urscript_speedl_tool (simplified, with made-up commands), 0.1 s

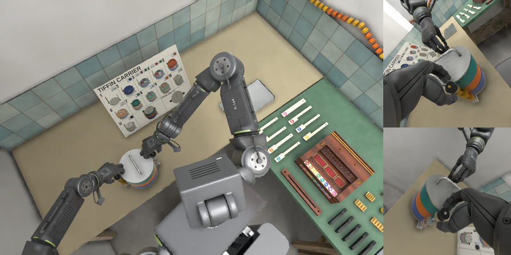R -166 1060 308, -3 100 -1, -92 -3 -40, 36, tips 12 15 104, 20 63 105, 5 63 105, -8 34 55, -18 32 50. L -307 1059 210, 2 100 3, -63 3 -77, 36, tips 13 -15 104, 20 -64 105, 5 -63 105, -9 -33 56, -18 -33 50. Base. Camera 2026, 0 93 37, 100 0 0

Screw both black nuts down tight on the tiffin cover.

right: speedl(in_tool([-0.002, 0.005, 0.000, 0.00, 0.00, 0.00]), a=5)
right: rq_move(141)
right: set_thumb([0.000, 0.000, 0.000])
right: set_index([0.000, 0.000, 0.000])
right: set_middle([0.000, 0.000, 0.000])
right: set_ring([0.000, 0.000, 0.000])
right: set_little([0.000, 0.000, 0.000])
left: speedl(in_tool([-0.001, 0.006, 0.000, -0.01, 0.03, -0.02]), a=5)
left: rq_move(142)
left: set_thumb([0.000, 0.000, 0.000])
left: set_index([0.000, 0.000, 0.000])
left: set_middle([0.000, 0.000, 0.000])
left: set_ring([0.000, 0.000, 0.000])
left: set_little([0.000, 0.000, 0.000])
set_base([0.000, 0.000, 0.00])
